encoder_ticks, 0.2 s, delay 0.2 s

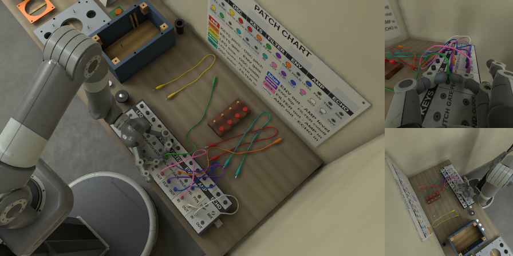R joints -6 62 10 123 124 -98 126, 435 -162 79, 8 -95 -29, -100 -8 -1, 3, tips 0 -16 159, 30 94 176, 0 10 161, -30 96 175. Torso joints 877. Base. Camera 311 -425 1184, 23 22 -95, 66 -75 -2
1985,2756,2162,3448,3464,932,3486,3,0,-16,159,30,94,176,0,10,161,-30,96,175,877,0,0,2048

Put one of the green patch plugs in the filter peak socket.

1993,2755,2166,3453,3445,947,3483,0,0,4,145,30,94,176,0,-19,139,-30,94,176,877,0,0,2048
